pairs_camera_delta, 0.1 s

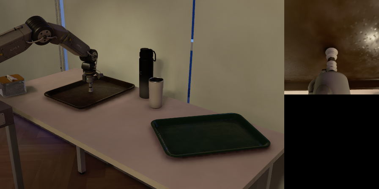R -275 -18 1860, 0 92 38, -51 33 -80, 0. Base. Camera 1436, 0 -93 -37

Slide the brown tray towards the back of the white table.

position x=+1 y=+9 z=+4 rotation rx=-0.6 ry=-0.2 rz=+0.3
